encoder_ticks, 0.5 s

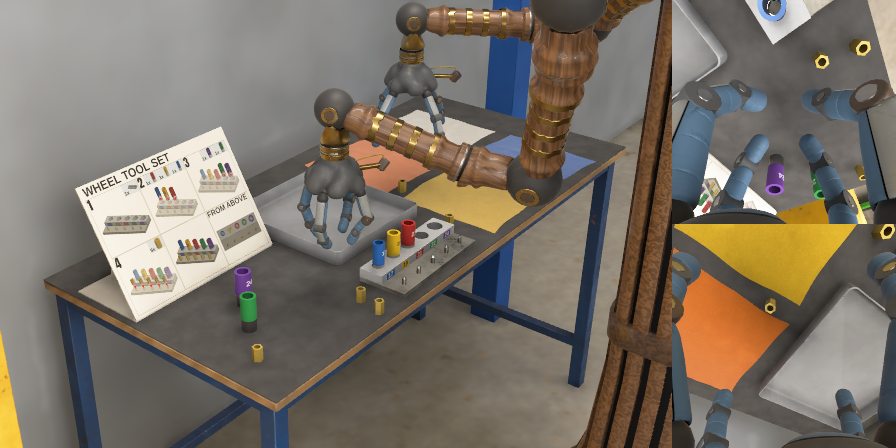R joints 45 53 -84 87 53 -93 -39, 709 -234 186, 0 0 -100, 20 98 0, 195, tips 0 -110 179, 109 0 179, 0 109 179, -109 0 179. L joints -68 22 84 108 -23 -109 -10, 563 244 144, 0 0 -100, -97 -24 0, 56, tips 0 38 179, 37 0 178, 0 -38 179, -38 0 179. Torso joints 602. Base. Camera -614 1698 1166, 55 -69 -47, -78 -63 0
2564,2652,1089,3043,2648,990,1602,195,0,-110,179,109,0,179,0,109,179,-109,0,179,1278,2303,3006,3282,1782,807,1930,56,0,38,179,37,0,178,0,-38,179,-38,0,179,602,0,0,2048

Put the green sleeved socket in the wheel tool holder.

2553,2644,1096,3009,2637,1005,1621,195,0,-110,179,109,0,179,0,109,179,-109,0,179,1424,2363,2999,3246,1720,839,2022,56,0,38,179,37,0,178,0,-38,178,-38,0,179,602,0,0,2048
